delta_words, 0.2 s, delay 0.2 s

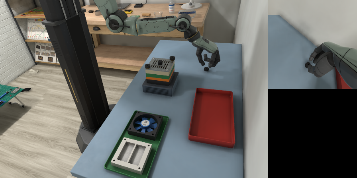R 321 576 941, 0 100 0, 95 0 -31, 17, tips 21 42 146, 30 77 149, 7 78 148, -13 49 76. Camera 623, -7 60 80, 99 12 0

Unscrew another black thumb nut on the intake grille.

R left 57 up 79 near 22 cw 16 open 21t498486503i501507502m500506502r500500503
